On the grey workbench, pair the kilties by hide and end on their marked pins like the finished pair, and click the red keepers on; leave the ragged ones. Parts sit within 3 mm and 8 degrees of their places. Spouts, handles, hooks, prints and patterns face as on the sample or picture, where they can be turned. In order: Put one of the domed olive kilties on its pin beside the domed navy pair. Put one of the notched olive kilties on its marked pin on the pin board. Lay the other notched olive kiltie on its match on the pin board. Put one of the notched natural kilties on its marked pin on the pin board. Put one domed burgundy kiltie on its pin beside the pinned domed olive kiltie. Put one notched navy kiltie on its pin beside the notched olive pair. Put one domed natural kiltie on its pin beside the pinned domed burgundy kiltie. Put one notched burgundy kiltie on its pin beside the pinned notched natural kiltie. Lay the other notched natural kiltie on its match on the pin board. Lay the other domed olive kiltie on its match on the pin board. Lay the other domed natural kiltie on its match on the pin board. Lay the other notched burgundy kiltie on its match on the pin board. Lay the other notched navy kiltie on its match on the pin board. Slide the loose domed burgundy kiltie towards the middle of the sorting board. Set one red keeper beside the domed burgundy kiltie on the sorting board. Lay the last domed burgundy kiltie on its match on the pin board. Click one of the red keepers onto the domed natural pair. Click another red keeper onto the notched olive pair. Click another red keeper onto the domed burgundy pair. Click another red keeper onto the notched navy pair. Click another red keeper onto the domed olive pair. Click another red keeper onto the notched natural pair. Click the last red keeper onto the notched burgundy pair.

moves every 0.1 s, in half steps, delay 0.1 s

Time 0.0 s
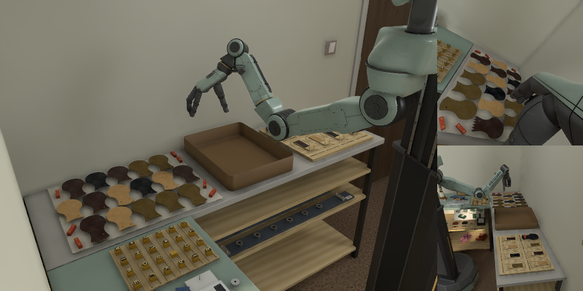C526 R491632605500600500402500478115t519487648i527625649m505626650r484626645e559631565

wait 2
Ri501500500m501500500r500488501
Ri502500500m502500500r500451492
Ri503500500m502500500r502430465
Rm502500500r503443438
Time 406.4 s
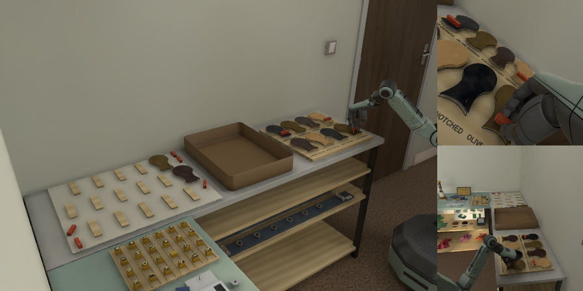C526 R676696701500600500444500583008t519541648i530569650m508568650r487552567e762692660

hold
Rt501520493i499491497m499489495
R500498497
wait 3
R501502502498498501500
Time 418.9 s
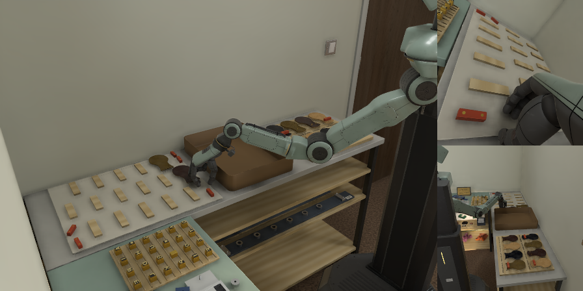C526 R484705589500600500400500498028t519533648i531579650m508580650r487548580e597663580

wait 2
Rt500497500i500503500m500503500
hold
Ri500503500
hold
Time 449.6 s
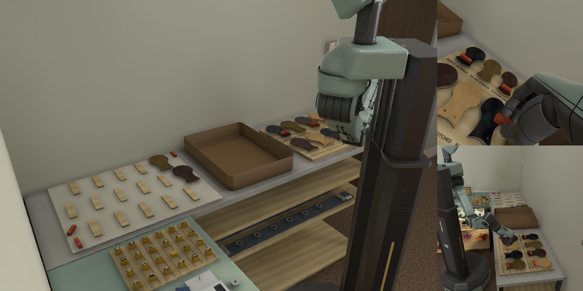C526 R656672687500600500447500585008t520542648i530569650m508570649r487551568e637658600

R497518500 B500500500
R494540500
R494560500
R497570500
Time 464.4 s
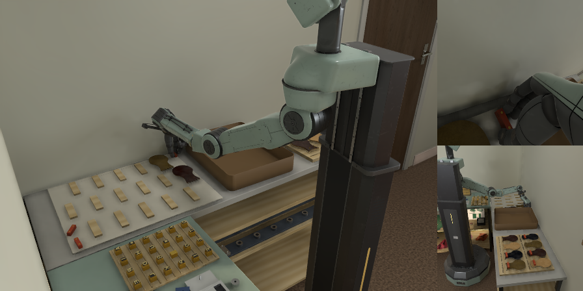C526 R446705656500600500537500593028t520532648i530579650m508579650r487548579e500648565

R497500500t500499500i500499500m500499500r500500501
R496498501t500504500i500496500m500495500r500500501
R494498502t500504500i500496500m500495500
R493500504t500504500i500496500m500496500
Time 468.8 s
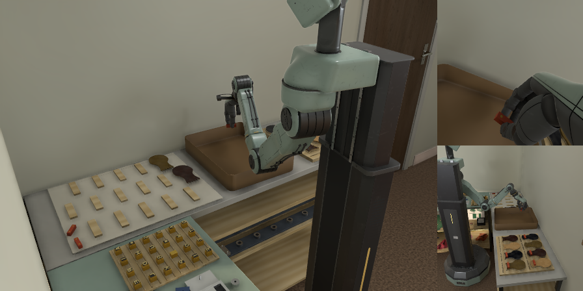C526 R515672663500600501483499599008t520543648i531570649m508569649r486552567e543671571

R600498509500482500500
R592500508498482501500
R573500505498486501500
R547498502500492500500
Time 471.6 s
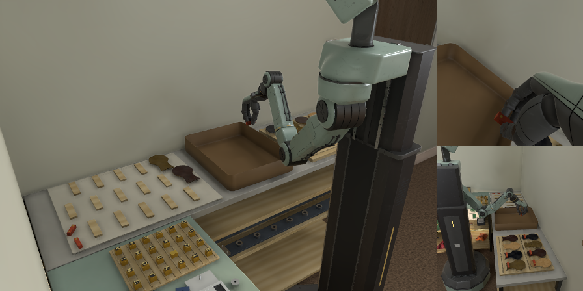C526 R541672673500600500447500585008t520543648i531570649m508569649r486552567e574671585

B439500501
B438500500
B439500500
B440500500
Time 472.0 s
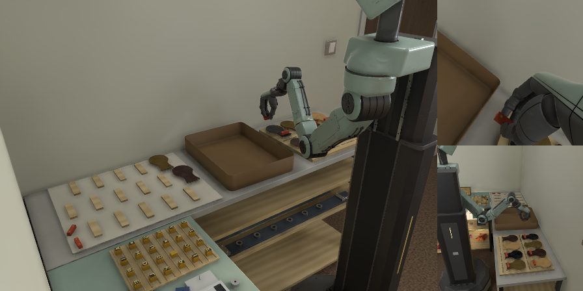C526 R564672687500600500447500585008t520543648i531570649m508569649r486552567e597671599

B441500500
R500498500t503519493i498489496m499491496 B443500500
B447500500
B452500500
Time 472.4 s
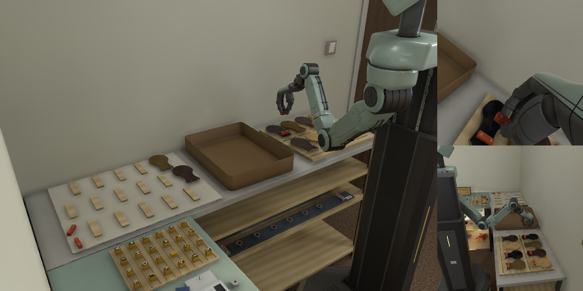C526 R586672701500600500447500585008t520543648i531570649m508569649r486552567e619671613

B457500500
B462500500
B468500500
B475500501
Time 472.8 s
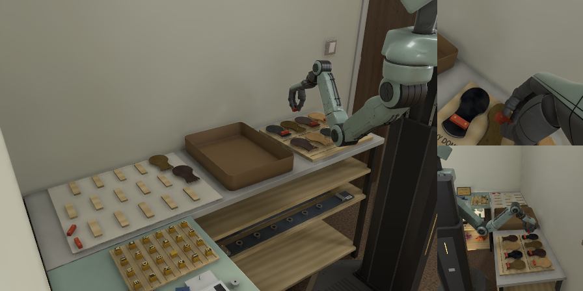C526 R602672711500600500447500585008t520543648i531570649m507569649r486552567e636671624

B483500501
B490500500
hold
hold
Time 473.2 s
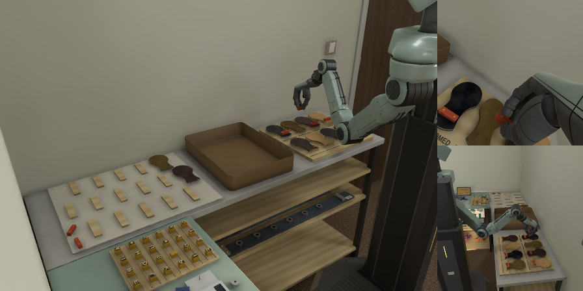C526 R607672715500600500447500585008t520543648i531570649m507569649r486552567e643671628

R499518496500498500500
R496540493500496500500
R498560494500494500500
R499572496500494500500
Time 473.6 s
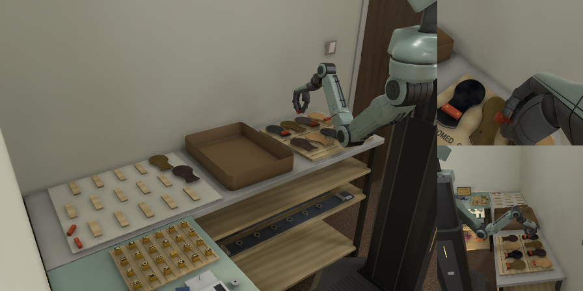C526 R607676714500600500446500584008t520543648i531570649m507569649r486552567e644673626

R500572497502494499500
R500564500
R500548500500498500500
R502532499
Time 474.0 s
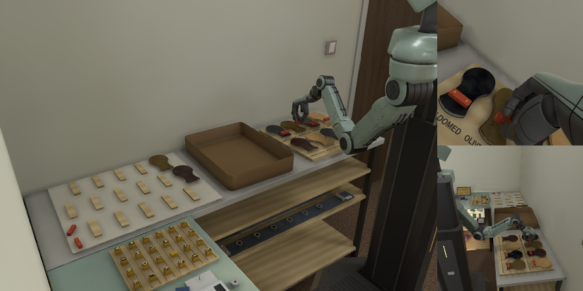C526 R607693713501600500442501582008t520543648i531570649m507569649r486552567e645678620

R502516499
R500504500
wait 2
R500500500
R502504499
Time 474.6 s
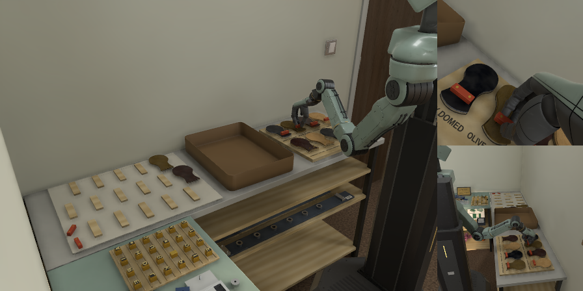C526 R607696713500600500442500581008t520543648i531570649m507569649r486552567e646680618

R502508499
R500510500
R500512500
R500512500
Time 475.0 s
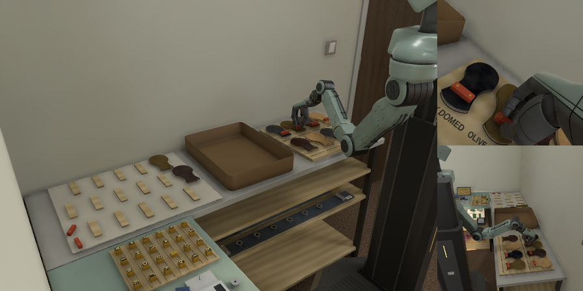C526 R607697713500600500442500581008t520543648i531570649m507569649r486552567e646680618

R502508499
hold
hold
R500506500
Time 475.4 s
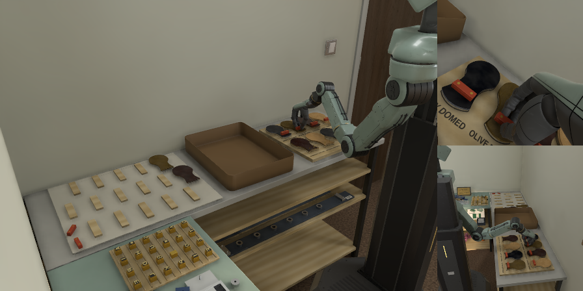C526 R607699713500600500442500581008t520542648i531570649m507569649r486552567e646680617

R500510500
R500512500
R500514500
R500514500
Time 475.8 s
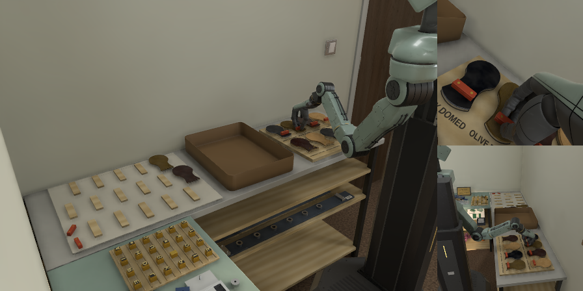C526 R607700713500600500442500581008t520542648i531570649m507569649r486552567e646681617

hold
hold
R500506500
R500498500
R500496500
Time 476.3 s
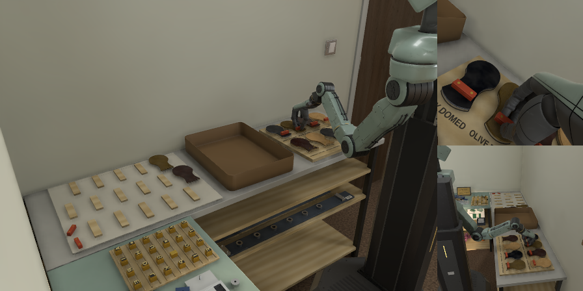C526 R607700713500600500442500581008t520542648i531570649m507569649r486552567e646681617

R500496500
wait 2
Rt501510497i499495498m500496498
R500496500t500501500i500500501m500499500
Rt500499500i500501500m500501500
hold
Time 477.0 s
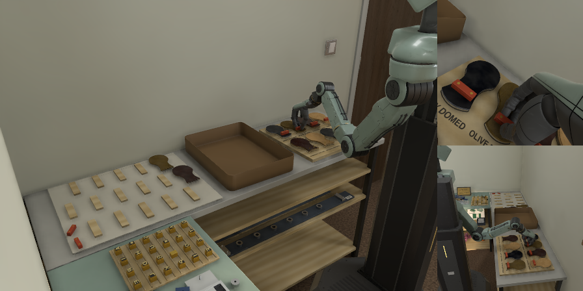C526 R607699713500600500442500581009t519542648i531570649m507570649r486552567e646680617

Rt500500499i500501499m500501499
Rt500500499i500501500m500501500
Rt500499500i500502500m500502500
Ri500501500m500501500
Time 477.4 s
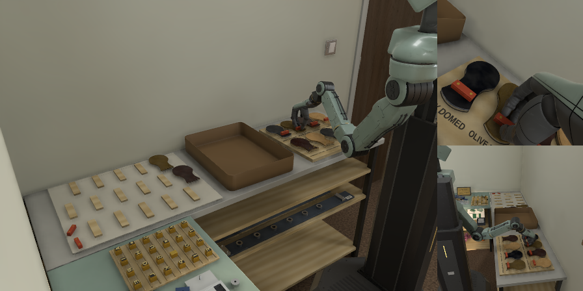C526 R607699713500600500442500581015t519539648i531573649m507572649r486552567e646680617

R500498500t500497500i500503500m500504500r500500501
R500494500t500495500i500506500m500507500r500498505
R500486500r500496508
R500478500t500497501r500497508
R500458497500496500500t500498501r500499506
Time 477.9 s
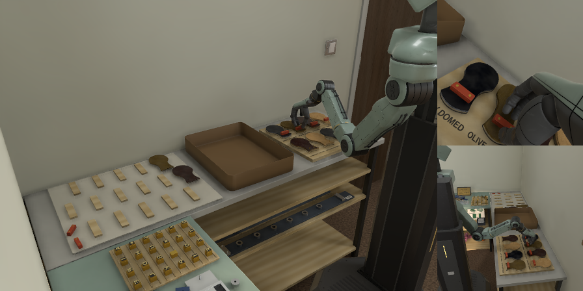C526 R607697714500600500442500581025t519534648i531578649m508579649r487549573e646680618

R495434494500492500500r500500504
R484424482500486500500i500501501m501501501r500500503
R467426462500480500500
R449438444500478500500
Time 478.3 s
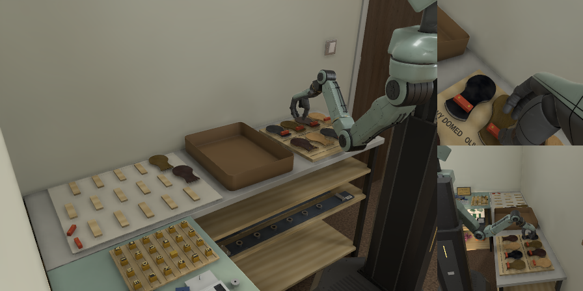C526 R604682710500600500436500576028t519532649i531580650m508580650r487548579e645676622

R437454433500478500500
R434470427497478500500
R432482424497476500500
R430490423497476500500
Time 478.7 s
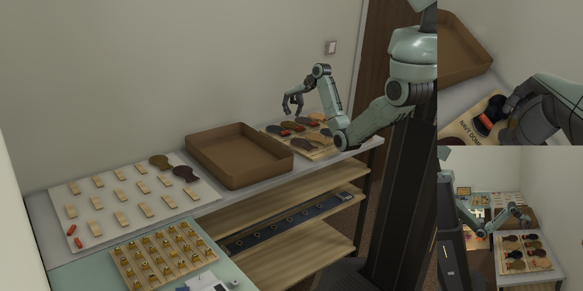C526 R591673695500600501424500564029t519532649i531580650m508580650r487548579e639675622

R429494421497478500500
R429498421498478501500
R430500423498476501500
R432500424498476501500
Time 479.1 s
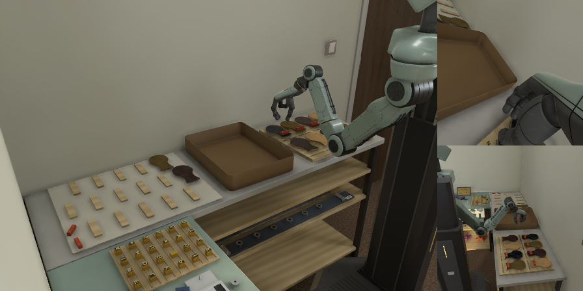C526 R576672678500600501413500550029t519532649i531580650m508580650r487548579e632678616

R430502423500478500500
R430502423500478500500
R430500423498478501500
R432498424498478501500
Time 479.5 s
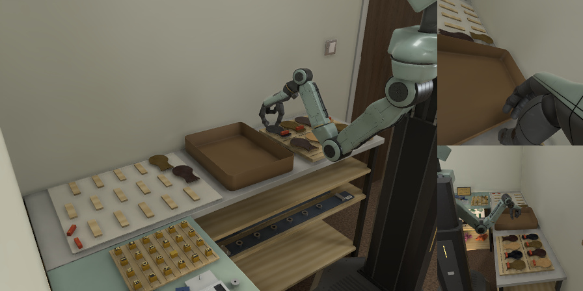C526 R562672662501600501407500536029t519532649i531580650m508580650r487548579e625679609

R432498424498476501500
R429500424498476501500
R430500423498478501500
R430500423500478500500
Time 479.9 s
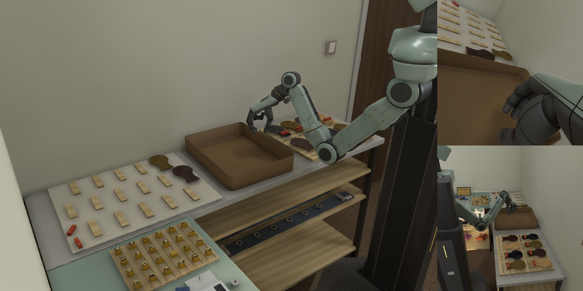C526 R545672643500600500401500517029t519532649i531580650m508580650r487548579e617679603

R432500424500478500500
R432500424498478501500
R432498424498476501500
R430498423498476501500
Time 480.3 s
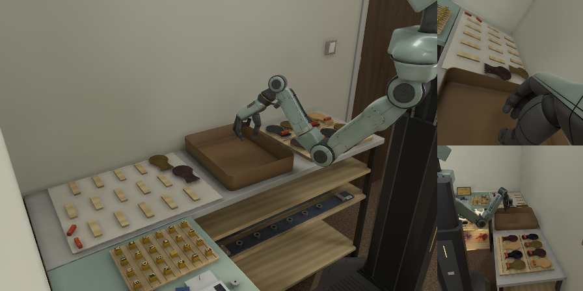C526 R530672626501600501400501499029t519532649i531580650m508580650r487548579e609677597

R430500423498478501500
R432500424498478501500
R432500424500478503500
R432500424500478503500
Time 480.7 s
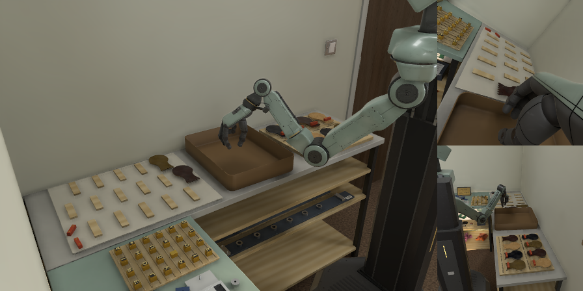C526 R514672608501600500402501481029t519532649i531580650m508580650r487548579e600673591

R432498424500478500500
R432500424500478500500
R432500424500478503500
R432498424500478503500
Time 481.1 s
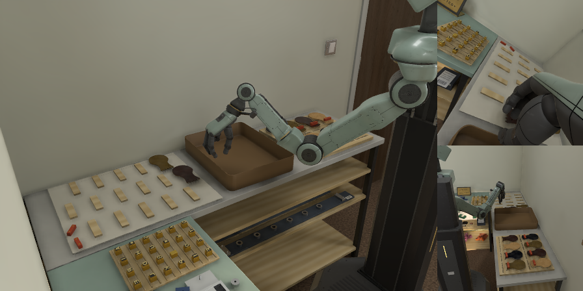C526 R501672593501600501406502466029t519532649i531580650m508580650r487548579e590668584

R432498424500478503500
R432500424498478501500
R432500427498478501500
R439498436500482503500
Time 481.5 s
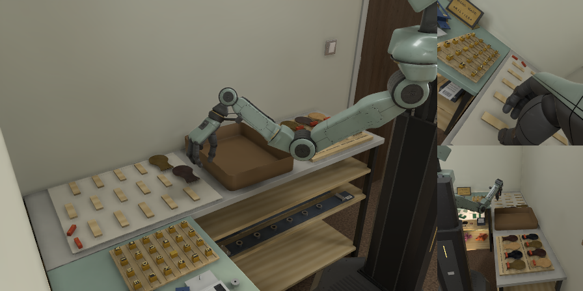C526 R484672573501600500414501449029t519532649i531580650m508580650r487548579e580659578

R454498450500486503500
R473500468500490503500
R488500489
hold
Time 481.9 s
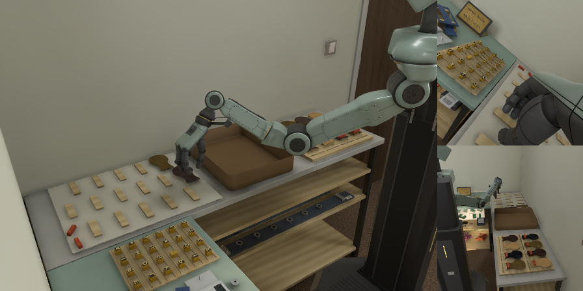C526 R475672563501600501420501440029t519533649i531580650m508580650r487548579e574650573

hold
hold
hold
hold
B503500500
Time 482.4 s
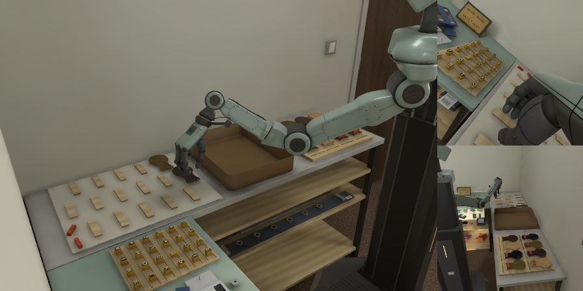C526 R475672563500600500420500440029t519533649i531580650m508580650r487548579e574650573

B510500500
B518500500
B526500500
B533500500
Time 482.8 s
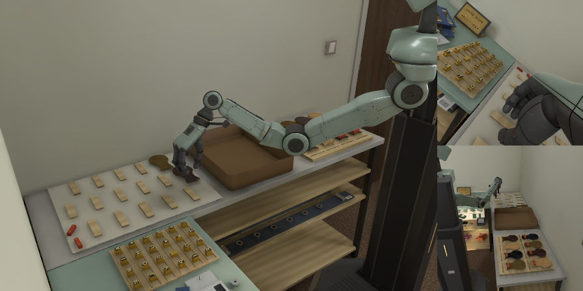C526 R473672562500600500420500441029t519533649i531580650m508580650r487548579e570650571

B539500500
B544500500
B549500501
B553500501
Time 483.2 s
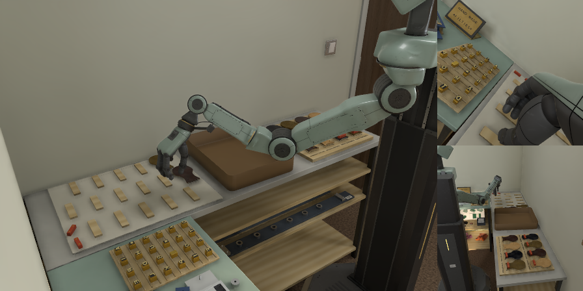C526 R460672554500600500420500440029t519533649i531580650m508580650r487548579e556650562

B557500500
B560500500
B561500501
B561500501
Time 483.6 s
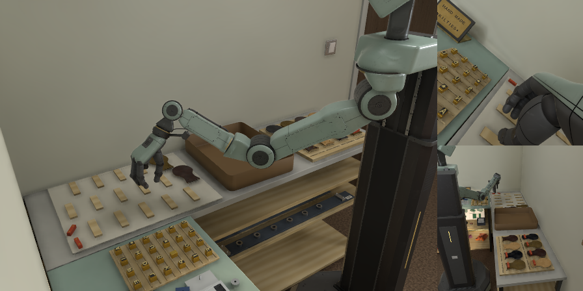C526 R439672540500600500420500440029t519533649i531580650m508580650r487548579e535650548

B561500500
B560500500
B558500500
B555500500
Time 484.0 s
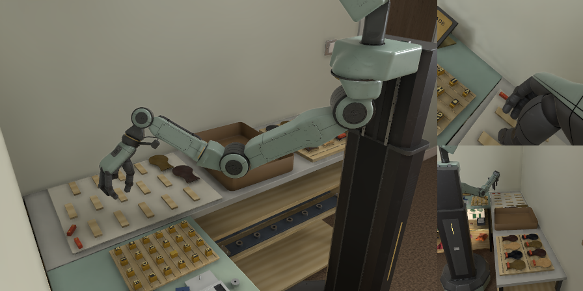C526 R413672523500600500420500440029t519533649i531580650m508580650r487548579e512650533

B551500501
B547500501
B541500500
B535500500
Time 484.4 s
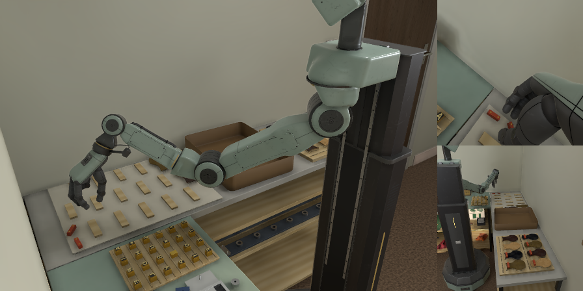C526 R393672510500600500420500440029t519533649i531580650m508580650r487548579e492650521

B528500500
B522500500
B514500500
B507500500
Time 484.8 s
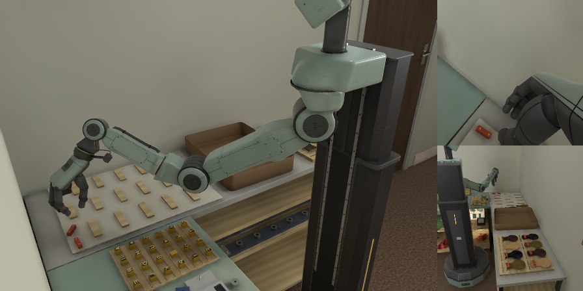C526 R382672503500600501420501440029t519533649i531580650m508580650r487548579e481650514

hold
hold
hold
hold
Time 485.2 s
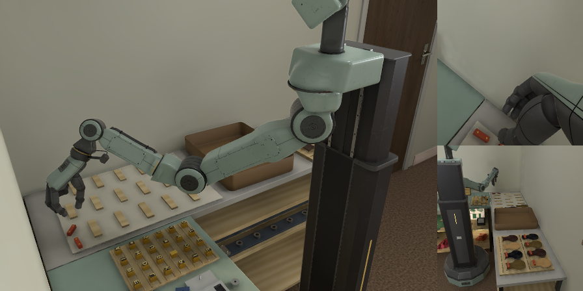C526 R381672503500600500420500440029t519533649i531580650m508580650r487548579e479650513

R496526495
R495554494
R496578495
R497592497
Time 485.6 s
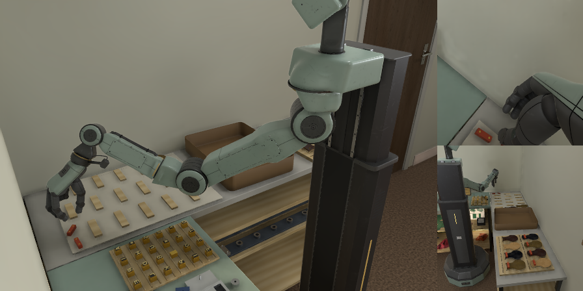C526 R380676502500600500420500440029t519533649i531580650m508580650r487548579e480652512

R499598498
R499590498
R500572500
R500550500
